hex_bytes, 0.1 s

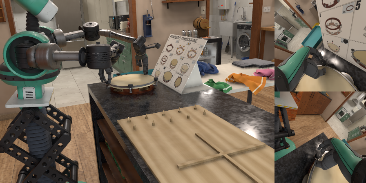R -195 379 1435, -1 100 4, -65 -3 76, 37, tips 14 21 125, 24 73 126, 6 73 125, -9 39 64, -21 39 59. L 27 379 1593, 1 100 3, -9 3 -100, 36, tips 15 -21 124, 23 -73 125, 6 -72 125, -10 -40 64, -21 -38 58. Base. Camera 444, -2 30 95, 100 6 0

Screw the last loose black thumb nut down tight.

80080080080180080F9B98008008008008008008008008007FA80680C8008008007FF7FF7F38008008009F3800800800800800800800800800800800800800800800800800800
